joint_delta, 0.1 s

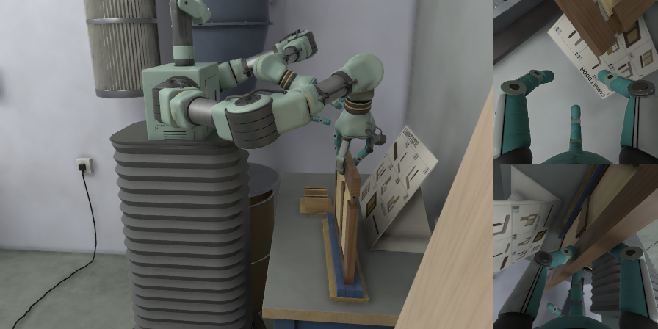R joints 90 52 -74 93 -113 115 5, 511 -260 288, -2 32 -95, -100 -1 1, 41, tips 0 -8 147, 33 22 147, -32 21 147. L joints 111 11 -94 132 92 -124 148, 486 -27 380, 85 -13 -50, -48 19 -86, 76, tips 0 46 146, 39 -23 146, -40 -23 146. Torso joints 367. Base. Camera 382 -1265 600, -13 94 -31, 99 13 -2

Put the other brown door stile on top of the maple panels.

R497500500501501499501485t500521488i494481496m504483497 L500500500500500500500501t500500500i500500500m500500500 B500500500
